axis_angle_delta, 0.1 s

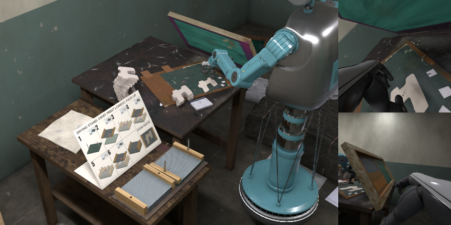R 241 -339 199, 43 61 -67, 89 -17 41, 96, tips 15 -12 123, 21 106 124, 4 106 125. L 553 17 103, 0 0 -100, -97 25 0, 27, tips 16 -18 106, 16 -75 108, 6 -44 74. Base. Camera -652 1871 1500, 50 -62 -60, -78 -63 1

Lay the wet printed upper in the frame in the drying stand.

right position: 0.0 0.0 0.0; thumb: 0.0 0.0 0.0; index: 0.0 0.0 0.0; middle: 0.0 0.0 0.0
left position: 0.1 0.1 -2.3; gripper: 2.7; thumb: 0.0 0.0 0.0; index: 0.0 0.0 0.0; middle: 0.0 0.0 0.0
base: 0.0 0.0 0.0
